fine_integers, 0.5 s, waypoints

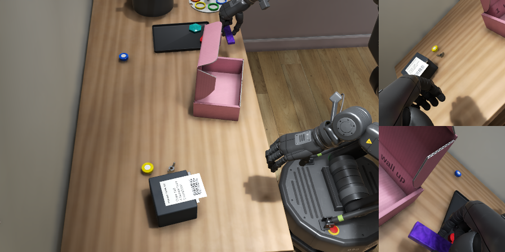R 505 -318 906, 0 0 -100, 100 6 0, 11, tips 15 30 124, 15 66 125, 6 45 62, -10 43 56, -22 41 51. L 431 278 945, 0 0 -100, -98 21 0, 60, tips 15 -9 124, 21 -84 125, 4 -84 125, -13 -85 122, -27 -87 109. Base. Camera 739 854 1836, -5 -62 -78, -100 7 0
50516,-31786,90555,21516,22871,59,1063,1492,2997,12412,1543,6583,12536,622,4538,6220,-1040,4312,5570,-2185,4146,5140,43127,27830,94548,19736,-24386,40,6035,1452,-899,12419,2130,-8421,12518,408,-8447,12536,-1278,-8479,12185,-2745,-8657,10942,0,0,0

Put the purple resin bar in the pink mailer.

47097,-20393,91380,17594,26067,74,0,1630,4667,11914,1723,4913,12038,623,4541,6213,-1065,4349,5540,-2140,4140,5142,43122,27864,94533,19743,-24392,38,6092,1430,-863,12445,2130,-8437,12518,417,-8429,12512,-1281,-8451,12184,-2756,-8658,10942,14,11,2
